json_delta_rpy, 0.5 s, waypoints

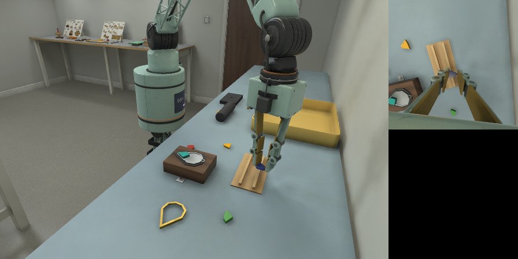R 705 -529 69, 1 -1 -100, 93 -35 1, 29. Camera 759 -1137 462, -38 81 -46, 90 43 2

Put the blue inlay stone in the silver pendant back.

{"arm": {"position": {"x": -65.8, "y": -12.6, "z": 14.5}, "rotation": {"roll": 0.2, "pitch": 0.8, "yaw": 41.2}, "grip": 0.15}}
